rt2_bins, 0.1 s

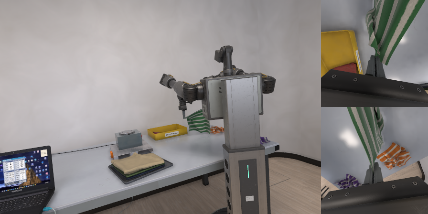R 575 26 249, 0 0 -100, 100 0 0, 2. L 579 269 208, 0 0 -100, -100 -7 0, 2. Base. Camera -1228 448 545, 99 2 -12, 1 -99 -11

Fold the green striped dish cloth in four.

0 120 128 124 129 129 128 255 120 128 122 128 128 128 255 128 128 128
